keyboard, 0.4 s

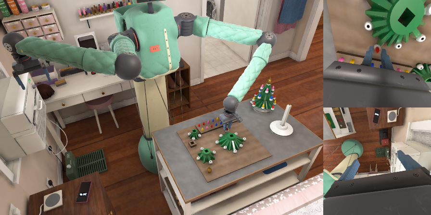R -666 583 932, 0 100 0, -88 0 -47, 110. L 336 1126 1069, 0 100 1, -92 0 -38, 24. Base. Camera 1977, -6 65 76, 100 9 0

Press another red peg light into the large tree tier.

R> d1 L> a38 r30 w17
